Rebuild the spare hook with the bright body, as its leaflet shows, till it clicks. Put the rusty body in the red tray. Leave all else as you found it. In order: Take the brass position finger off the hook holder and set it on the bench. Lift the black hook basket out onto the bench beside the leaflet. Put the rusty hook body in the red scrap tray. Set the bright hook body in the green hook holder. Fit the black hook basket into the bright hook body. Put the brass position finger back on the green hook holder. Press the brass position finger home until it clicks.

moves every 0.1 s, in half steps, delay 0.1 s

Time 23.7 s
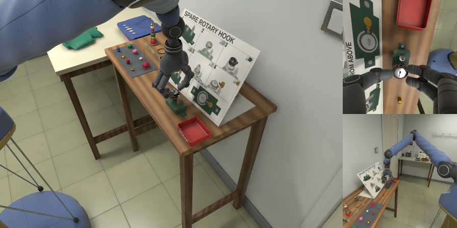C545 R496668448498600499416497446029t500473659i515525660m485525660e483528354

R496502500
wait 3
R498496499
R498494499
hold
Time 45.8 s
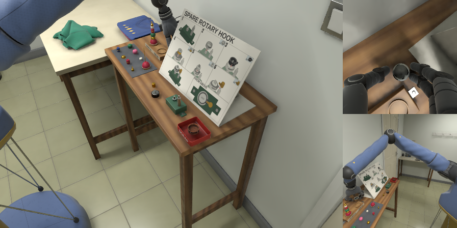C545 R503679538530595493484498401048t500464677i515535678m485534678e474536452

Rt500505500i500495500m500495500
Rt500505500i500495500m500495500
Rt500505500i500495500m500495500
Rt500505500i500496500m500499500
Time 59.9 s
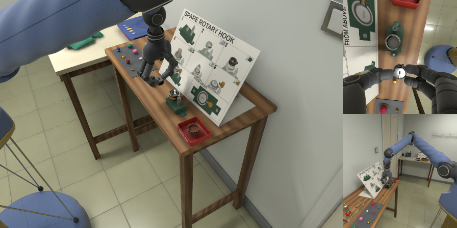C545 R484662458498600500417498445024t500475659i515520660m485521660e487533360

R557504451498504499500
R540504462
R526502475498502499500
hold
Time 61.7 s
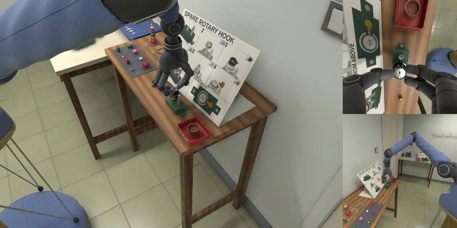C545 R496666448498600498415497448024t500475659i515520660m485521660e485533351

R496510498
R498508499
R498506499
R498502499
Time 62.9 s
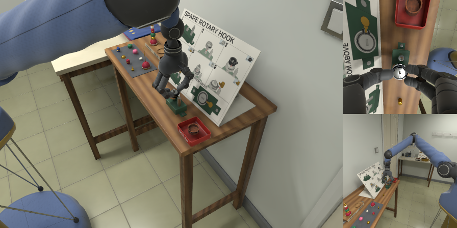C545 R496669448498600498415497448024t500475659i515520660m485521660e486535352

Rt500495500i500505500m500505500
Ri500505500m500505500
hold
Rt500501500
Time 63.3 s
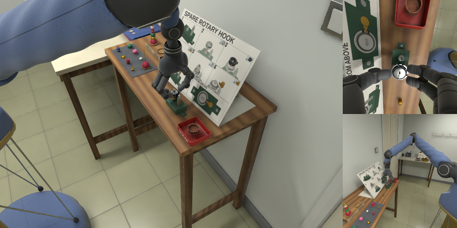C545 R496669448498600498415497448034t500470658i515525660m485526660e486535352

hold
R498494499
R498486499
R497472501
R494452503
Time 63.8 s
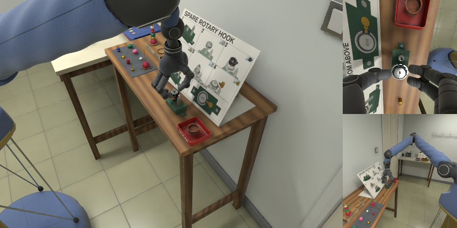C545 R496668448498600498415497448035t500471658i515527660m485528660e486534352

R486438510
R472444528
R461462540
R467480537500502500500
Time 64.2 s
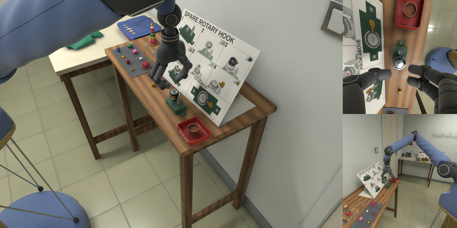C545 R493658451498600499415498448035t500471658i515527660m485528660e483529352

R478488525
R486492510
hold
R496496498
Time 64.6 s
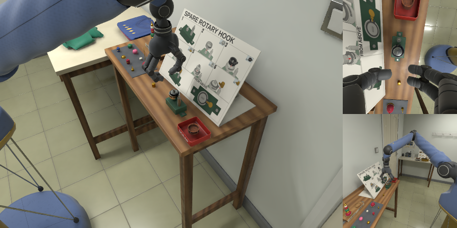C545 R488655457498600498414498449035t500471658i515527660m485528660e484528356

hold
hold
Rt500493508i500507507m500507507
Rt500475518i500527517m500526517
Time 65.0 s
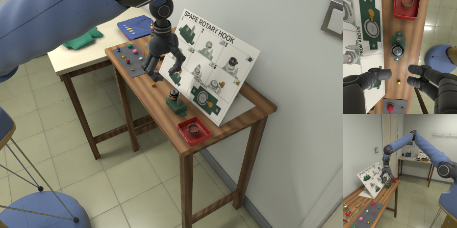C545 R488655457498600499414498449035t500470659i515528660m485528661e484529356

Rt500454519i500548518m500548518
Rt500453510i500552509m500552509
Rt500468501
Rt500481497i500516498m500516498
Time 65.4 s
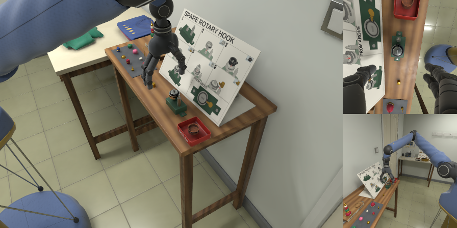C545 R488655457498600499414498449138t500421679i515581680m485581680e484529356

Ri500505499m500505499
hold
R497496501500498500500t500504500i500496500m500496500
R496496503500490500500t500512500i500488500m500488500
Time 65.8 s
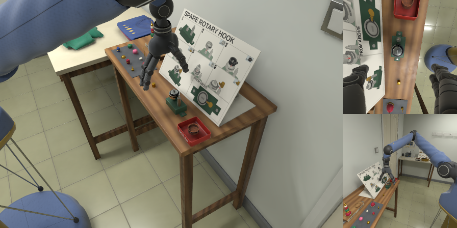C545 R488655457498600499414498448153t500408677i515590678m485590678e484529356

R492496507500480500500t500511500i500489500
R486498513500464500500t500510499i500490499m500490499
R483498520503450499500t500507499i500490499m500490499
R483496525503444499500t500506500i500489500m500489500e498484526
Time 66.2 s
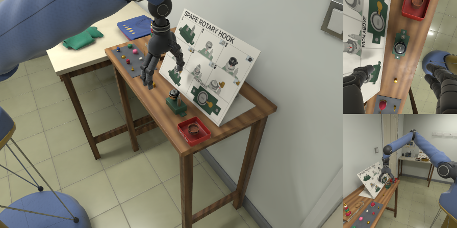C545 R486655459498600498426498432131t500423677i515575678m485576678e484527359

R483496525500440500500t500506500i500488500m500488500e499482533
R482496527500440500500t500507500i500488500m500488500e499484533
R480498526503440499500t500507500i500488500m500488500
R481498524503440499500t500508500i500488500m500488500
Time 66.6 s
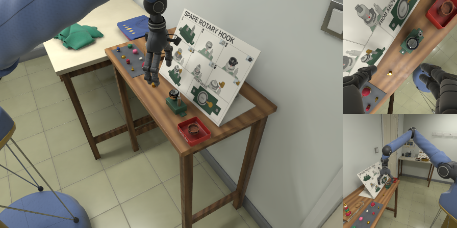C545 R483655465499600498462498407107t500431677i515561678m485561678e483523366

R482498522502438501500t500508500i500488500m500488500
R484500523502438501500t500509500i500488500m500488500
R484504521503438499500t500509500i500488500m500488500
R485506519501440498500t500510500i500488500m500488500
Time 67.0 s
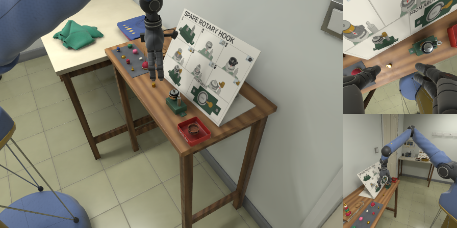C545 R480656470499600499508499400083t500441677i515546678m485546678e482519372

R484508519500440500500t500509500i500488500m500488500
R484514521500440500500t500511500i500488500m500488500
R484522523501438498500t500512500i500488500m500488500
R484532523501438498500t500512500i500488500m500488500
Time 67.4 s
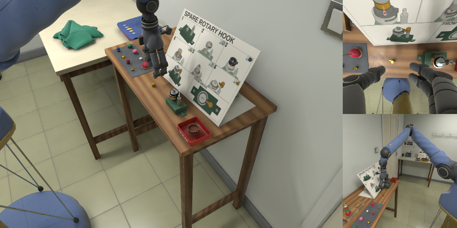C545 R477659474500600499550499414056t500454677i515532678m485532678e481516380

R482542522500440500500t500512500i500495500m500495500
R484548519498442499500t500512500i500495500m500494500
R488550514499446497500t500513500i500496500
R491538509501460498500t500505500i500499500m500499500
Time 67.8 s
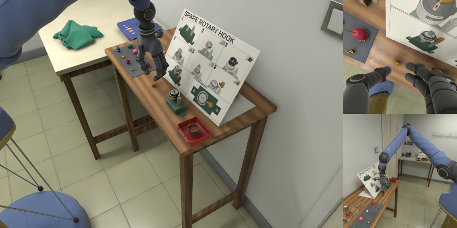C545 R474669479502600498583497444032t500469677i515523678m485523678e481516391

R493524505502472501500t500507498i500492498m500493498
R495510502502486501500t500504500i500499500m500499500
Rt500507498i500496499m500495499
Rt500513496i500492497m500491497
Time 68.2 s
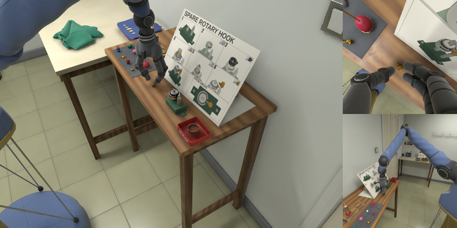C545 R473674480502600499591498459019t500477676i515518677m485519678e482518397

Rt500501501i500502501m500502501
Rm500505501
R496504500m500506502
R494512499500498500500
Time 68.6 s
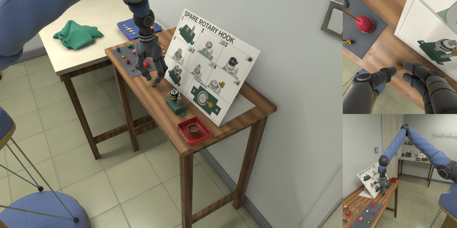C545 R473674480502600499591498459016t500480677i515519678m485519678e482518396

R494518499t500499500i500501500
R494518499501498498500
R496516498
R498512499
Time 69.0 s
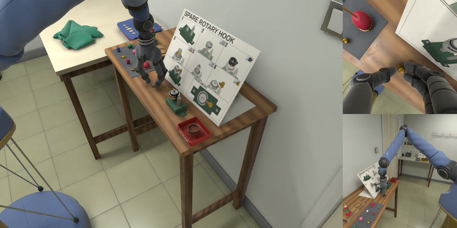C545 R472679480502600499592497460019t500479677i515520678m485520678e483520399

R496506498
hold
hold
hold
R498498499t500505500i500495500m500495500
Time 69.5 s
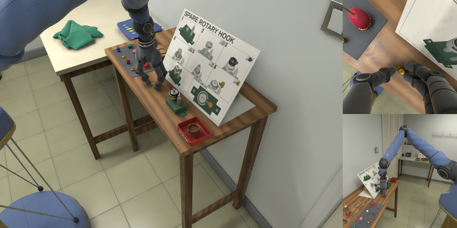C545 R472680480503600499592497460019t500479677i515520678m485520678e484521399

hold
Rt500505500i500495500m500494500
Rt500505500i500494500m500494500
Rt500505500i500495500m500494500
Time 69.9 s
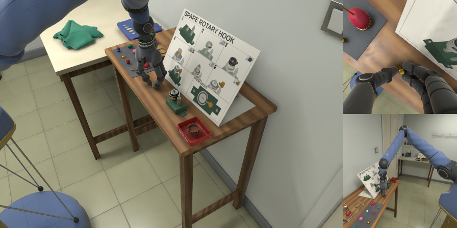C545 R472680480502600499592497460009t500484677i515515678m485515678e484521399

Rt500505500i500494500m500494500
Rt500502499i500498499m500498499
Rt500504498i500497498m500497498
Rt500506497i500496497m500496497
Ri500496498m500495498
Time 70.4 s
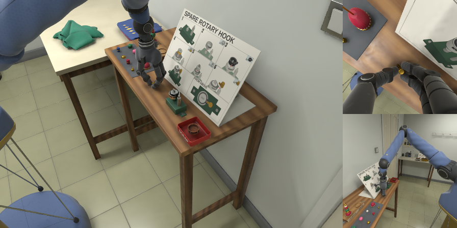C545 R472680480502600499592497460003t500486677i515512678m485512678e484521399

Ri500496499
hold
hold
R498482499
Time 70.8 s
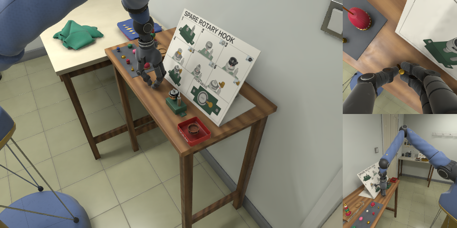C545 R472680480502600499592497460002t500487677i515511678m485511678e484521399

R499464497
R504440488500498500500
R512424477500496500500
R528424456498490499500
